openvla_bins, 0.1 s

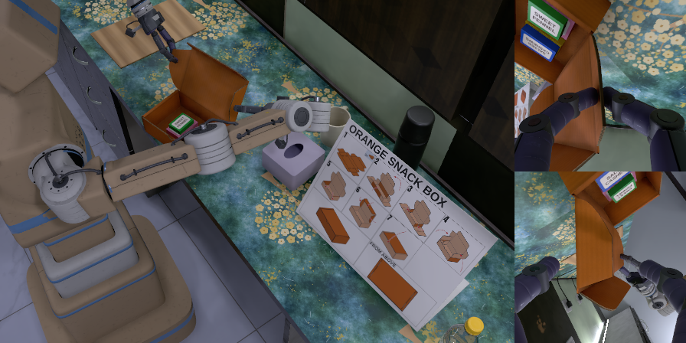R -15 -161 1395, -63 -15 76, -77 -1 -64, 72, tips 0 -45 146, 0 44 147. L -241 -333 1561, 50 77 38, 12 -50 86, 0, tips 0 6 145, 0 -8 146. Base. Camera 2006, 0 -60 -80

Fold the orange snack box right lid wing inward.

128 128 128 128 128 128 145 128 128 128 128 128 128 132 126 129 129 132 133 0 128 128 128 128 128 128 128 128 128
